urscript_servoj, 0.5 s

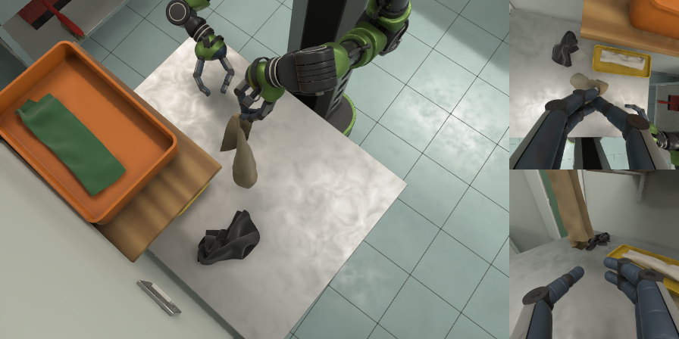R joints 13 -21 87 74 -96 -16, 369 -59 988, 65 71 -26, 74 -67 0, 28, tips 0 -23 145, 12 22 146, -12 22 147. L joints 1 -9 139 49 -100 106, 430 124 1206, 37 -13 -92, 1 -99 15, 0, tips 0 5 145, 12 -3 147, -12 -4 147. Torso joints 842. Base. Camera 729 413 2141, -21 -19 -96, -66 75 0
servoj([0.2265, -0.3601, 1.5135, 1.2998, -1.6709, -0.2818]) # right
rq_move(198) # right
set_thumb([0.000, -0.023, 0.145]) # right
set_index([0.012, 0.022, 0.146]) # right
set_middle([-0.012, 0.022, 0.147]) # right
servoj([0.0118, -0.1582, 2.4316, 0.8534, -1.7443, 1.8518]) # left
rq_move(255) # left
set_thumb([0.000, 0.005, 0.145]) # left
set_index([0.012, -0.003, 0.147]) # left
set_middle([-0.012, -0.004, 0.147]) # left
set_torso([0.842])
set_base([0.000, 0.000, 0.0000])

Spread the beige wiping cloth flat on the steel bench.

rq_move(197) # right
servoj([0.0239, -0.1378, 2.4074, 0.8952, -1.8577, 1.6186]) # left
set_thumb([0.000, -0.019, 0.130]) # left
set_index([0.012, 0.017, 0.136]) # left
set_middle([-0.012, 0.018, 0.135]) # left
